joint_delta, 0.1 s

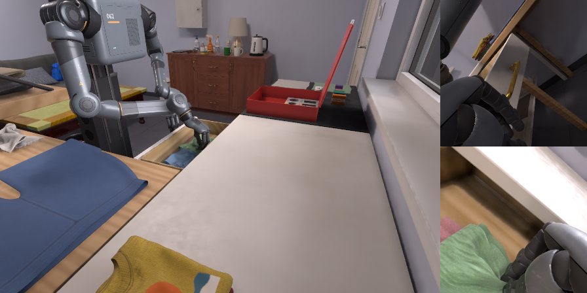R joints 9 15 -58 91 -19 -66 70, 462 2 692, 0 1 -100, 100 -2 0, 0, tips 15 40 124, 24 50 125, 6 51 125, -13 48 121. L joints -30 53 -47 122 39 -7 -47, 250 109 678, 32 -21 -92, -34 89 -32, 10, tips 16 -33 124, 25 -60 125, 6 -61 125, -14 -61 121. Torso joints 662. Base. Camera 900 -874 1199, -33 82 -47, 93 37 0

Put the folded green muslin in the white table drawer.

R501504498499507507501500t502506497i501501498m500502498r499508501 L500500500500500500500501t500500500i500500500m500501499r500500500
